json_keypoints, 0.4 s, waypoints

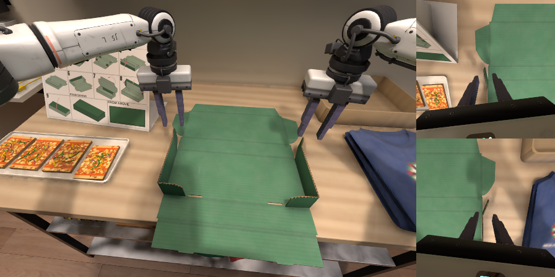R 550 -244 104, -1 1 -100, -15 -99 -1, 40. L 581 153 90, -1 -1 -100, 13 -99 0, 40. Base. Head 5 45. Camera 151 7 456, 70 6 -71, 9 -100 0
{"right": {"points": [551.0, -244.9, 223.8, 554.2, -214.0, 104.1, 545.1, -273.2, 103.5]}, "left": {"points": [582.7, 153.6, 209.6, 585.4, 123.2, 89.8, 577.6, 182.6, 89.5]}, "base": [0.0, 0.0, 0.000], "head": [0.088, 0.786]}

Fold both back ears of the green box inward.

{"right": {"points": [575.3, -253.4, 205.7, 588.6, -226.4, 85.7, 561.9, -280.1, 85.6]}, "left": {"points": [584.0, 153.3, 207.2, 589.4, 123.6, 87.3, 580.1, 182.8, 87.1]}}
